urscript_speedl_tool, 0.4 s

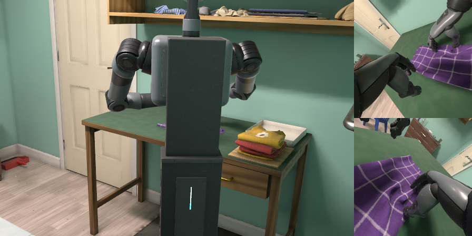R 130 619 1948, -4 100 2, -95 -5 31, 57, tips 17 10 123, 27 83 125, 6 84 124, -16 81 121. L 18 543 1803, -2 100 4, 34 4 -94, 44, tips 17 -17 123, 26 -77 125, 6 -77 125, -15 -78 121. Base. Camera 637, 1 29 96, 100 -3 0

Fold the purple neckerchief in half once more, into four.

speedl(in_tool([0.000, 0.011, 0.000, -0.03, 0.00, 0.00]), a=5) # right
rq_move(236) # right
set_thumb([0.003, 0.062, -0.012]) # right
set_index([-0.005, -0.045, -0.005]) # right
set_middle([0.000, -0.032, -0.003]) # right
set_ring([0.001, -0.017, 0.000]) # right
speedl(in_tool([-0.002, 0.000, 0.000, 0.00, 0.00, 0.00]), a=5) # left
rq_move(139) # left
set_thumb([0.000, 0.000, 0.000]) # left
set_index([0.000, 0.000, 0.000]) # left
set_middle([0.000, 0.000, 0.000]) # left
set_ring([0.000, 0.000, 0.000]) # left
set_base([0.000, 0.000, 0.000])
